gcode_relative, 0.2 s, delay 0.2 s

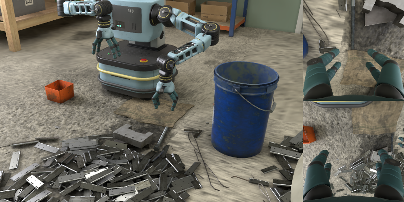R 406 64 366, 0 0 -100, 0 100 0, 112, tips 19 -66 131, 19 66 131, -19 66 131, -19 -66 131. L 400 398 150, 0 1 -100, 23 -97 -1, 64, tips 19 40 131, 19 -40 131, -19 -40 131, -19 40 131. Camera 1671 1036 909, -77 -44 -46, -49 87 0

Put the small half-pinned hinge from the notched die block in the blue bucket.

T2 G91 G1 X-5.7 Y-2.6 Z17.5 A-0.2 B-0.1 C0.0 S64.5
